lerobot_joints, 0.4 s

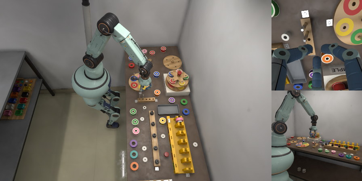R joints 29 13 118 7 42 -87, 348 -194 148, 0 1 -100, 60 80 1, 19, tips 0 -17 146, 15 9 146, -15 9 146. Torso joints 270. Base. Camera 242 -947 1290, 3 54 -84, 100 -5 0
{"j1.pos": 29.0, "j2.pos": 13.3, "j3.pos": 117.9, "j4.pos": 6.9, "j5.pos": 42.3, "j6.pos": -86.8, "grip.pos": 14, "thumb_x.pos": 0.0, "thumb_y.pos": -17.4, "thumb_z.pos": 145.9, "index_x.pos": 15.4, "index_y.pos": 9.2, "index_z.pos": 146.1, "middle_x.pos": -15.2, "middle_y.pos": 9.2, "middle_z.pos": 146.4, "t1.pos": 270.1, "forward.pos": 0.0, "left.pos": 0.0, "turn_left.pos": 0.0}

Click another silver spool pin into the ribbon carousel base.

{"j1.pos": 32.5, "j2.pos": 15.7, "j3.pos": 116.9, "j4.pos": 7.1, "j5.pos": 41.0, "j6.pos": -90.6, "grip.pos": 14, "thumb_x.pos": 0.0, "thumb_y.pos": -17.1, "thumb_z.pos": 145.9, "index_x.pos": 15.0, "index_y.pos": 9.0, "index_z.pos": 146.1, "middle_x.pos": -15.3, "middle_y.pos": 9.3, "middle_z.pos": 146.4, "t1.pos": 270.1, "forward.pos": -0.2, "left.pos": -0.1, "turn_left.pos": 0.0}
